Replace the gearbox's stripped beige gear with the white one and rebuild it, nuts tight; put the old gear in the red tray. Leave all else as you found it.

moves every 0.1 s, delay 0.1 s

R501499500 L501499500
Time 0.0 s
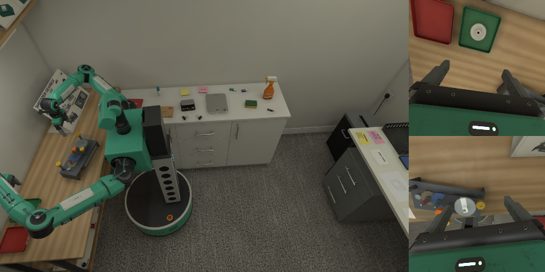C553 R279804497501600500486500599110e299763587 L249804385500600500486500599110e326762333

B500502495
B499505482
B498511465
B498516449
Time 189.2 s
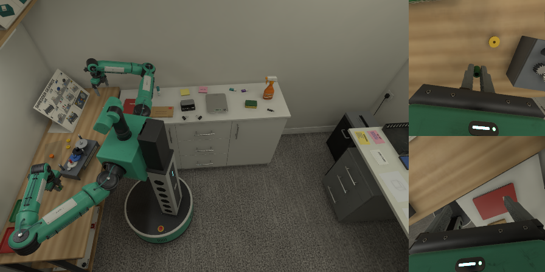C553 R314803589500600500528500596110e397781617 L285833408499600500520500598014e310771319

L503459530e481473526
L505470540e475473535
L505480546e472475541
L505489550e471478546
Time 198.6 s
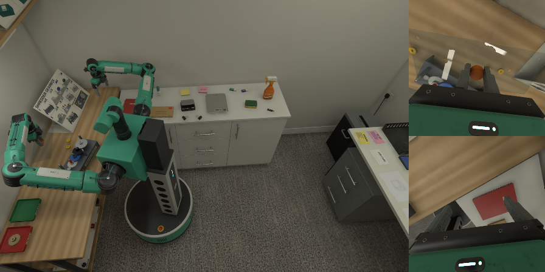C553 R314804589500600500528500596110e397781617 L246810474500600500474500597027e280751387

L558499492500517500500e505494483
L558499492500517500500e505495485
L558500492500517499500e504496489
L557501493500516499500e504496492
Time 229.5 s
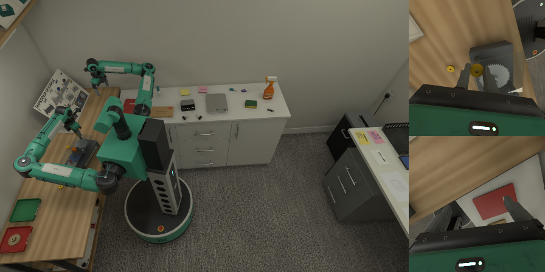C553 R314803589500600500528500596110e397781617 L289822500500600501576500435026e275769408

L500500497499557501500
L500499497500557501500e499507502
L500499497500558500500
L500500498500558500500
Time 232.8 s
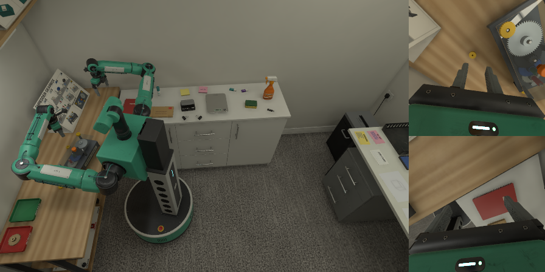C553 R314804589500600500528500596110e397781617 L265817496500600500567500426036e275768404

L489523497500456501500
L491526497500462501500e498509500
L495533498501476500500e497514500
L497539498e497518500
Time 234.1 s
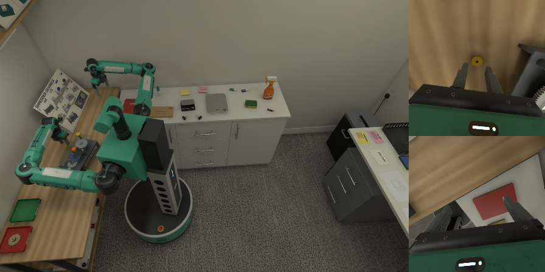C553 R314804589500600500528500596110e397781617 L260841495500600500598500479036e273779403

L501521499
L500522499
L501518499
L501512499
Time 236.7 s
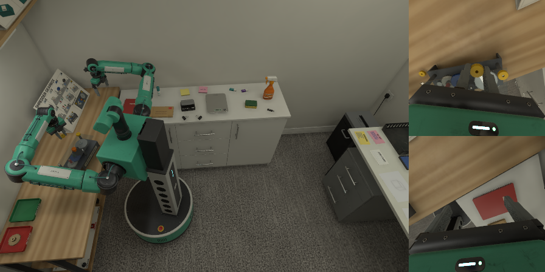C553 R314803589500600500528500596110e397781617 L274811486499600500547500588026e279755393

L544499473500448499500e512478477
L544500473501448499500e514477478
L543501473501450500500
L536501478500458500500
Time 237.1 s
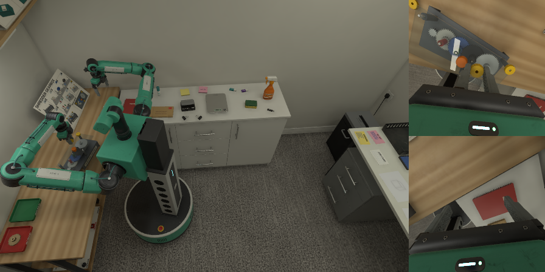C553 R314804589500600500528500596110e397781617 L292810475500600500475500597026e284745383

L525502484500469499500
L513504492500483499500
L505503497
L501502498
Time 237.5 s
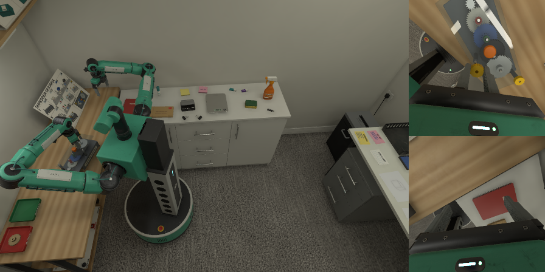C553 R314804589500600500528500596110e397781617 L303811469500600500434500575026e288739378

hold
hold
L501499499
L501500500
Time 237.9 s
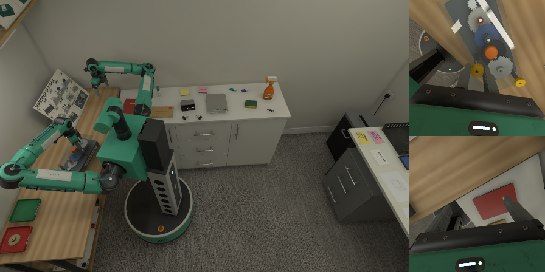C553 R314804589500600500528500596110e397781617 L303812468500600500434500575026e288739378

L503505501
L505512502
L504517501
L502519500e495506506
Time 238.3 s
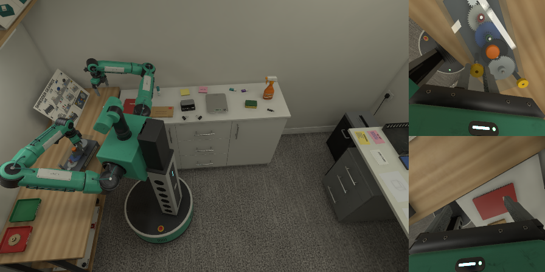C553 R314804589500600500528500596110e397781617 L304815469500600500434500575026e287740380

L501517499e496505504
L501513499
hold
L500501499
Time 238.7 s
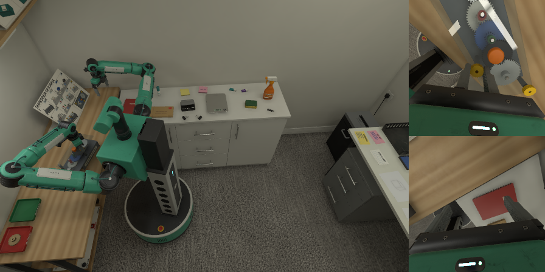C553 R314804589500600500528500596110e397781617 L304822469500600500434500575026e286742382

hold
hold
L501501499500523500500
L501501499500545500500
L501501499500556500500e490520498
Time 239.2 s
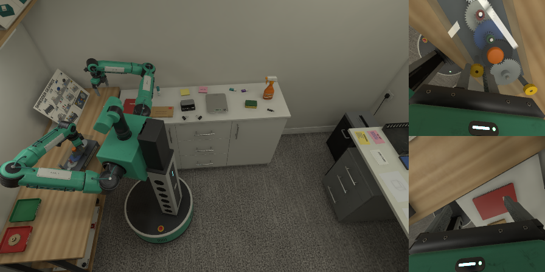C553 R314804589500600500528500596110e397781617 L304822469500600500443500582026e285744381

L501501499500557500500
L501501499500557500500
L500501499500557500500e492519500
L500501499500558500500
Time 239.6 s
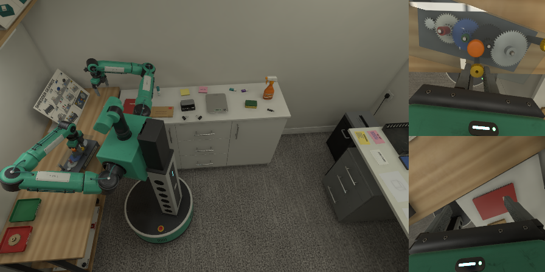C553 R314804589500600500528500596110e397781617 L304822469500600500519500598026e281752381

L500501499500558500500
L500501498500557501500e494517502
L500500498500557501500
L500500498499558501500
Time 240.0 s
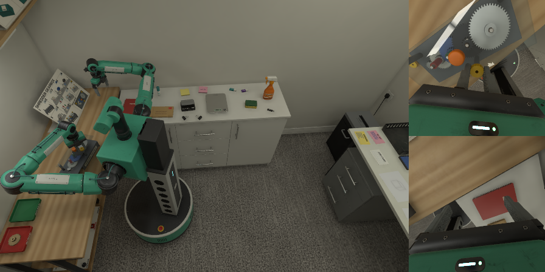C553 R314803589500600500528500596110e397781617 L304822469500600501585500552026e278759380

L500500498499558501500
L500501498499557501500e495515502
L500501498499557501500
L500500498499558501500
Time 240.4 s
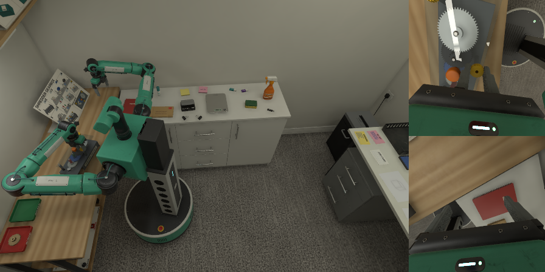C553 R314804589500600500528500596110e397781617 L304822469500600500596500473026e276766381

L500500498500558501500e497513502
L500500498500557501500
L500500498500557501500
L500500498500557501500
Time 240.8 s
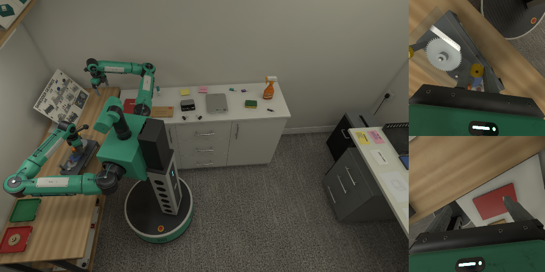C553 R314804589500600500528500596110e397781617 L304822469501600500545500411026e275771381

L500500499500557501500e498511504
L500500499500557501500
L500500499500557501500
L500500499500557501500
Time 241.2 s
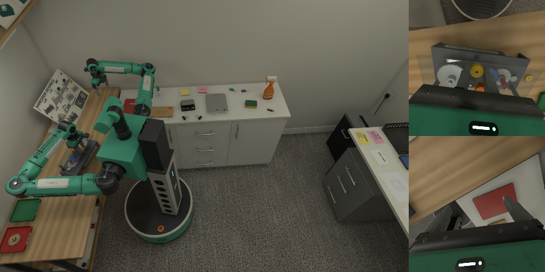C553 R314804589500600500528500596110e397781617 L304822469500600500465500406026e274776382

L500500499500555501500e498510500
L500500499500544501500
L500500499500530501500
L500500499500515500500
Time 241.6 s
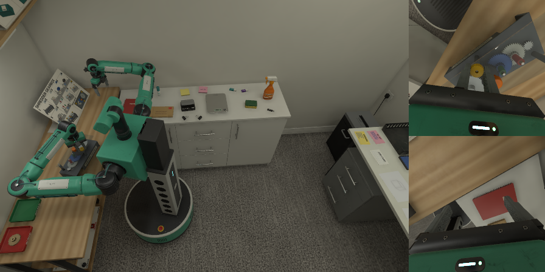C553 R314804589500600500528500596110e397781617 L304822469500600500411500455026e273781383

L500500499500505500500
hold
hold
L500500499500500500510
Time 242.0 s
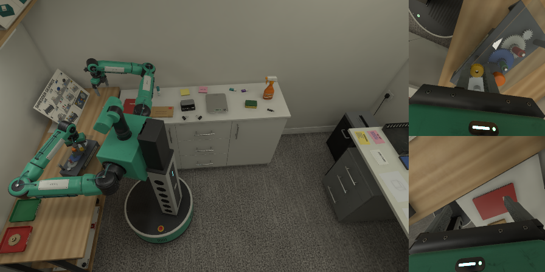C553 R314803589500600500528500596110e397781617 L304822469500600500405500468026e273782383

L500500499500500500508
hold
hold
L501499498501487501500
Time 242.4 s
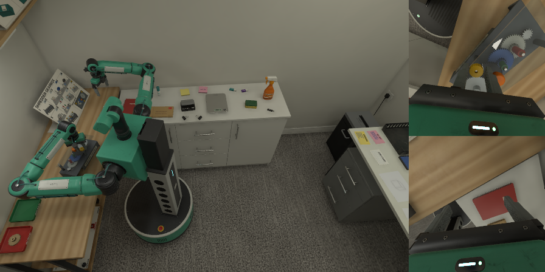C553 R314804589500600500528500596110e397781617 L304822469500600500405500468034e273782383

L501499498501465501500
L501499499500449500500e501490498
L501499499500443499500
L501499499500442500500
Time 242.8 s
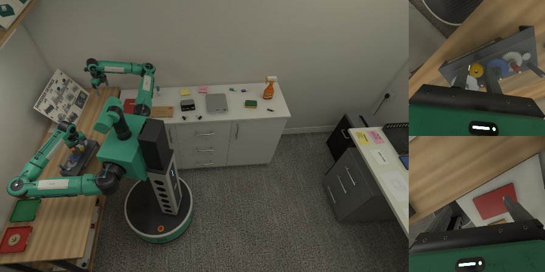C553 R314804589500600500528500596110e397781617 L304822469500600500434500425034e273779383

L501499499501442500500e502488497
L501500499501443500500
L501499499500443500500
L501499499500443500500e503486500
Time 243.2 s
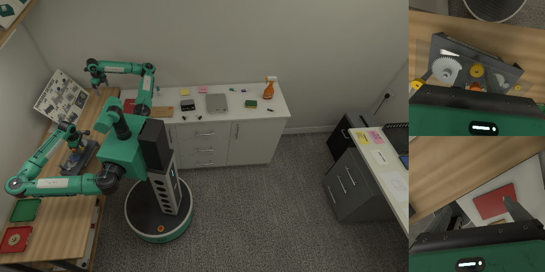C553 R314803589500600500528500596110e397781617 L304822469500600500511500401034e274774382

L501499499501443500500
L501499499501442500500
L501499499500442500500e503486499
L500499499500443500500
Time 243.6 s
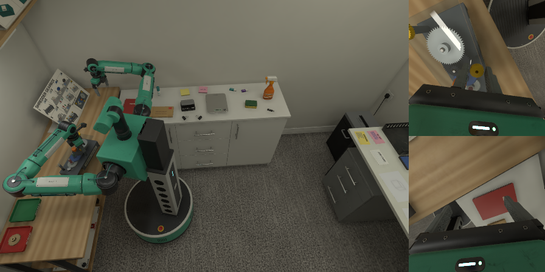C553 R314804589500600500528500596110e397781617 L304822469500600500581500441034e275769381

L500499499501443500500
L501499498501443500500e504486498
L501499498501442499500
L501499499501442499500e506483501
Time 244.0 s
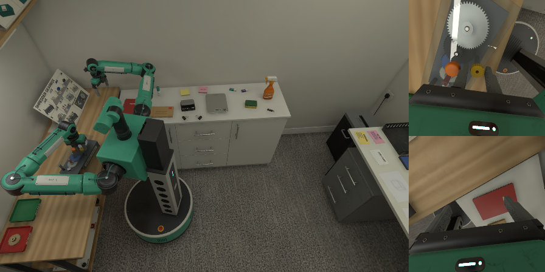C553 R314803589500600500528500596110e397781617 L304822469499600500598501520034e277763381

L501499499500443500500
L501499499500443500500
L501499499501443500500e506484500
L500499499501443500500
